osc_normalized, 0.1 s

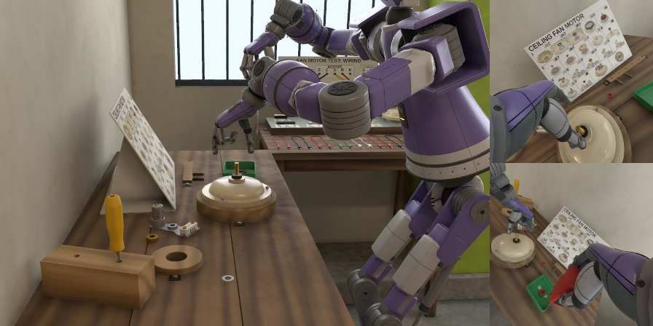R 410 -242 307, -1 1 -100, 96 29 0, 36, tips 16 13 124, 23 63 126, 6 66 124, -10 43 55. L 500 42 162, -9 -12 -99, -99 12 7, 50, tips 15 -4 126, 15 -95 126, 6 -43 74, -10 -40 66. Base. Camera 574 1307 509, -8 -95 -29, -100 8 1

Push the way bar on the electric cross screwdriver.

[0.052, 0.135, -0.012, 0.017, 0.010, 0.041, 0.57, 0.000, 0.000, 0.000, 0.000, 0.000, 0.000, 0.000, 0.000, 0.000, 0.000, 0.000, 0.000, 0.017, -0.011, 0.035, -0.062, 0.060, -0.053, -0.08, 0.001, 0.022, -0.003, 0.000, 0.007, 0.000, 0.000, 0.000, 0.000, 0.000, 0.000, 0.000, 0.000, 0.000, 0.000]
